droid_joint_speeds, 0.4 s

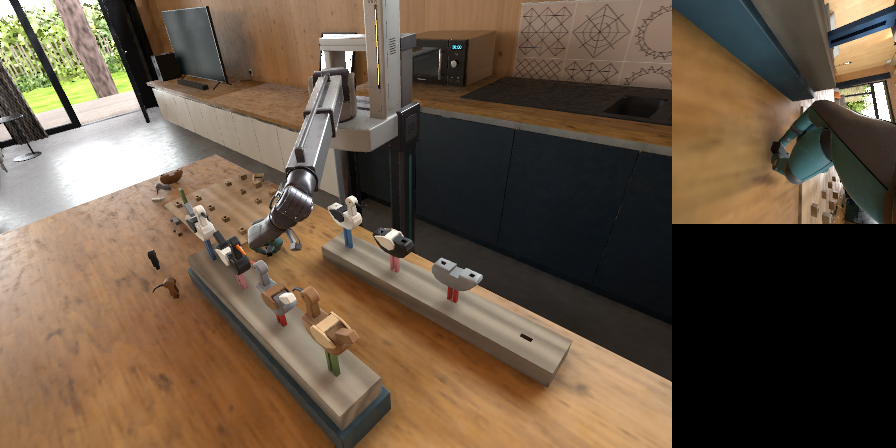R joints -35 84 300 -41 -101 65, 704 309 937, -36 -34 -87, 73 -68 -4, 0, tips 15 34 121, 16 62 122, 6 36 86, -8 32 77, -18 32 70. Torso joints 709. Base. Camera 1149 1048 1541, -59 -60 -54, -66 74 -11

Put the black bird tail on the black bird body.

[0.08, 0.16, -0.009, 0.14, -0.12, -0.01, 1.00, 0.001, -0.003, 0.001, 0.002, -0.006, -0.002, 0.003, -0.007, -0.010, 0.000, -0.002, -0.006, 0.004, -0.002, -0.009, 0.000, 0.000, 0.000, 0.000]
